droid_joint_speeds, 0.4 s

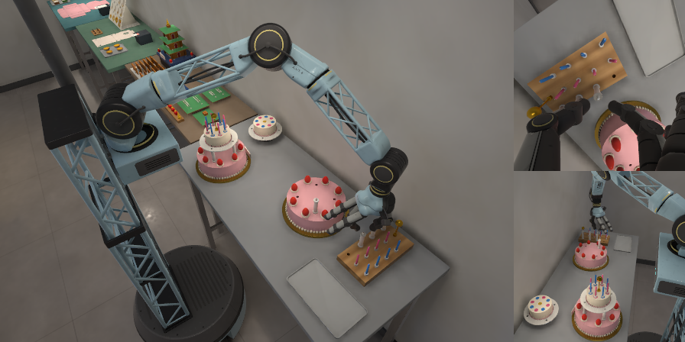R joints 25 68 -35 74 -141 -55 -38, 614 -560 144, -7 4 -100, -86 50 8, 31, tips 0 -28 176, 30 124 157, 0 26 178, -30 125 157. Torso joints 766. Camera 21 -992 1075, 32 65 -69, 86 -50 -8

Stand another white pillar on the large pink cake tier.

[0.01, 0.05, 0.01, -0.03, 0.02, 0.02, 0.00, 0.80, 0.000, 0.000, 0.000, 0.000, 0.000, 0.000, 0.000, 0.000, 0.000, 0.000, 0.000, 0.000, 0.000]
